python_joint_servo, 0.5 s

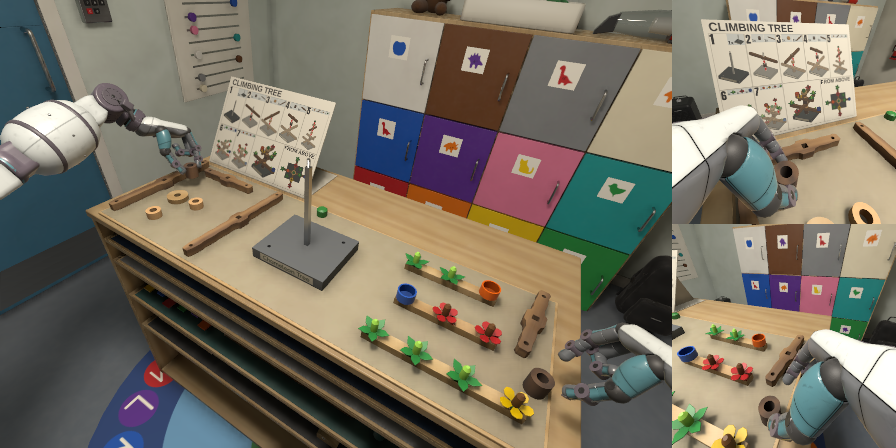R joints 102 84 -63 97 -69 52 -167, 732 -484 84, -3 53 -85, 100 4 -1, 30, tips 22 23 153, 22 93 155, 8 54 93. L joints 107 55 -49 52 103 -73 -8, 910 542 77, -7 -53 -85, -99 14 0, 18, tips 21 -30 153, 23 -82 154, 9 -54 81. Torso joints 271. Base. Camera 277 -255 572, 73 34 -59, 46 -88 7
right.servo_j([1.783, 1.460, -1.093, 1.687, -1.200, 0.906, -2.907])
right.gripper.move(0.030)
right.move_thumb(0.022, 0.023, 0.153)
right.move_index(0.022, 0.093, 0.155)
right.move_middle(0.008, 0.054, 0.093)
left.servo_j([1.863, 0.955, -0.849, 0.904, 1.799, -1.268, -0.147])
left.gripper.move(0.018)
left.move_thumb(0.021, -0.030, 0.153)
left.move_index(0.023, -0.082, 0.154)
left.move_middle(0.009, -0.054, 0.081)
torso.move(0.271)
base.move(0.000, 0.000, 0.000)

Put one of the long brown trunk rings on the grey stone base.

right.servo_j([1.784, 1.461, -1.092, 1.687, -1.199, 0.907, -2.907])
right.gripper.move(0.031)
right.move_index(0.022, 0.093, 0.154)
right.move_middle(0.008, 0.054, 0.094)
left.servo_j([1.900, 1.019, -0.889, 1.222, 1.747, -1.220, 0.160])
left.gripper.move(0.003)
left.move_thumb(0.022, -0.039, 0.151)
left.move_index(0.025, -0.073, 0.152)
left.move_middle(0.009, -0.055, 0.079)
torso.move(0.270)
